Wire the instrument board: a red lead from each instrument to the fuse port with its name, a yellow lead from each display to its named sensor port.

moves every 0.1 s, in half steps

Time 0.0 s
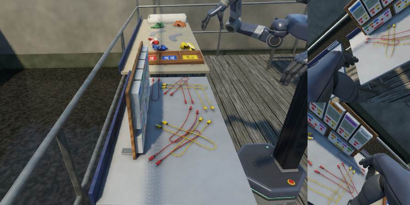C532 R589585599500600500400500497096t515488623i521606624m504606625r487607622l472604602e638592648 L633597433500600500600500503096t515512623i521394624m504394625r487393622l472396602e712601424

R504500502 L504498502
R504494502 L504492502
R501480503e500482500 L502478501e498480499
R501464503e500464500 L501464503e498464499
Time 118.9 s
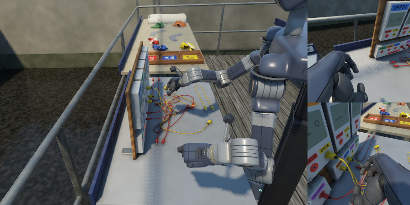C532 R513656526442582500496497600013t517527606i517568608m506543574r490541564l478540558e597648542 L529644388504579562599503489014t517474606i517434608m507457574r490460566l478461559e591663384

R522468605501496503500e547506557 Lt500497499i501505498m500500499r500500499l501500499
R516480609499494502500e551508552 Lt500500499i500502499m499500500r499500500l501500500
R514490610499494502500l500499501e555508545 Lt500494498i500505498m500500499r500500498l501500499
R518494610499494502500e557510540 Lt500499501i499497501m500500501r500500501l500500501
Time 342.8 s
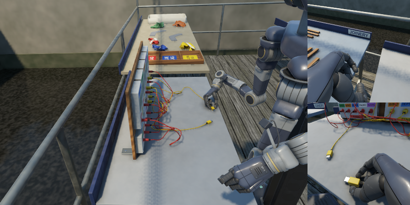C532 R589702549511574434402497480011t518527625i515564626m506543574r490540566l479539560e644671525 L551645363461579548580503560015t517474606i517432608m507456574r490460566l478461560e600668398

Ri500492500
Rt498506499i501491499
Rt497507499i501490499
Rt498506498i501491497
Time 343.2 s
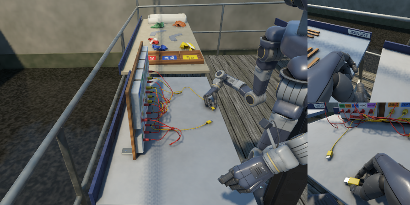C532 R589702549511574434402496480006t517531625i516560627m506543574r490540566l479539560e644671525 L551645363461579548580503560015t517474606i517432608m507456574r490460566l478461560e600668398

Rt499516495i503482493m500500498r500500498l500500498
Rt500525491i505474488m500500497r500500497
R502492501t500528489i505472487m500500497l501500497
R500468500m500500497r500500497
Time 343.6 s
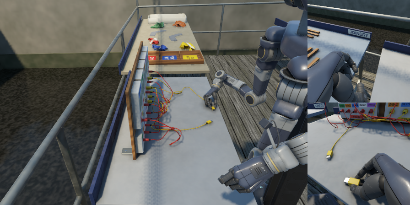C532 R589701549511574434402497480004t517532625i516557626m506544571r490540563l479539557e644671524 L551645364461579548580503560015t517474606i517432608m507456574r490460566l478461560e600668398

R485442504500506500500t501524491i504476490m500500497r500500497l501501498
R461430514502518501500t501516495i503483494m500500497l501501498
R439430522500528500500t501513496i501486495m500500497r500500497l500500498
R422438525500534500500m500500497l500500498
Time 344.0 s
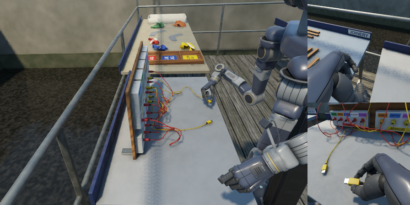C532 R581688552503575433400497492004t516532625i517558627m506544567r491540560l479540555e643670528 L551645364461579548580503560015t517474606i517432608m507456574r490460566l478461560e600668397

R414446524499538502500t502516495i502483493m500500497r500501497l500500498
R412452517499540502500t502519494i503480493m500500497l500501498
R413454506500540500500t502521492i504478491l500501498
R412454493500538500500t503524491i505476490m500501498r499501499
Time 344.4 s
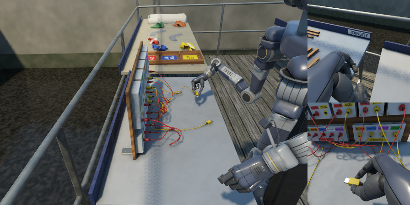C532 R560677556485574435402497520004t516532625i516558626m506544564r491541557l479541552e640670531 L551645364461579548580503560015t517474606i517432608m507456574r490460566l478461560e600668397

R409454479501538503500t503526490i505474488r499501499l500501499
R410454466501538503500t503527489i505473487
R413456454500538500500r500501499e489500500
R417458445500538500500
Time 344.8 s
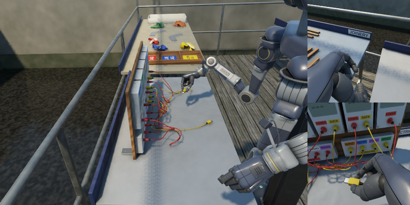C532 R540667549467574442411497546004t517532624i517558626m506545563r490542556l478542551e637669531 L551645364461579548580503560015t517474606i517432608m507456574r490460566l478461560e600668397

R423462436502538501500
R431464427502538501500
R441466418500538500500
R453470412500540500500t502519494i503479492
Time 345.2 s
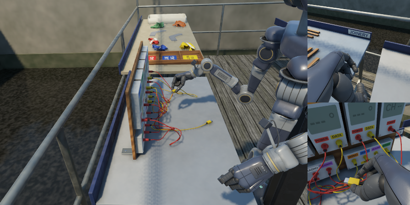C532 R524659534453575454428497569004t517533624i517558626m506545563r490543556l478542551e630669531 L551645364461579548580503560015t517474606i517432608m507456574r490460566l478461560e600668397

R463474408500540500500t502516495i502482493
R474476408499540502500t502514496i499484494
R482480414499540502500t503517494i498481492
R489480424500538500500t504520493i503480492e429476487
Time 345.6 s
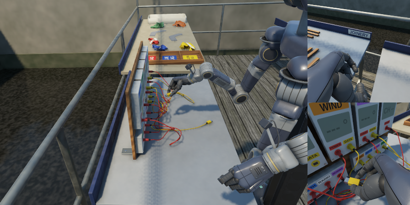C532 R517654514441575469451497587005t518532625i516558626m506545563r490543556l478542551e618666528 L551645363461579548580503560015t517474606i517432608m507456574r490460566l478461560e600668397

R494480437500538500500t503523492i504478491
R502480451500538500500t502525490i504475489
R508480462500538500500t502527489i503472487
R511480474500538500500t501520493i501479491
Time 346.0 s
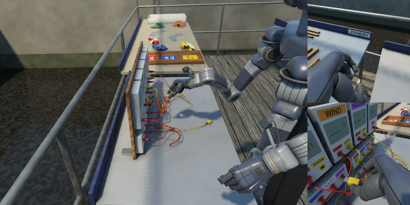C532 R516650503435575488478497597004t519532624i516558626m506545563r490543556l478542551e604660522 L551645363461579548580503560015t517474606i517432608m507456574r490460566l478461560e600668397

R501484483500538500500t501517494i503482493
R477494488500538500500t500513496i502486495
R451506492498530499500
R427518497498516499500
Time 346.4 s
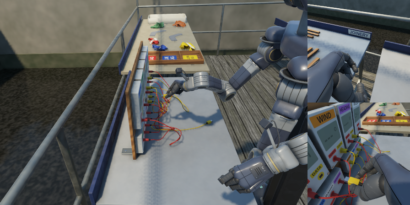C532 R511649500434575505505497600005t519532624i516558626m506545563r490543556l478542551e593652514 L551645363461579548580503560015t517474606i517432608m507456574r490460566l478461560e600668397

R425522503t500514496i503485495
R441520505t500517494i503482493
R465512505t501520493i504480492
R488504503t501522492i504477491
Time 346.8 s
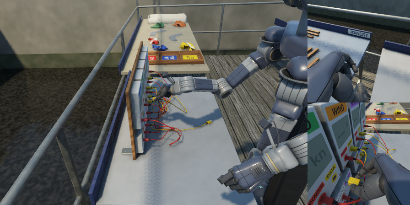C532 R497653501435575507507497600004t519532624i516558626m506545563r490543556l478542551e588647511 L551645363461579548580503560015t517474606i517432608m507456574r490460566l478461560e600668397

Rt500520493i503479492
Rt500513496i500486495
hold
hold
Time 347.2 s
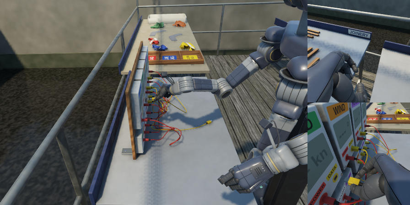C532 R497653501434575507506497600005t518532624i516558626m506545563r490543556l478542551e588647511 L551645363461579548580503560015t517474606i517432608m507456574r490460566l478461560e600668397

hold
R483500504508494497500
R465500505511490494500
R468498504509492495500
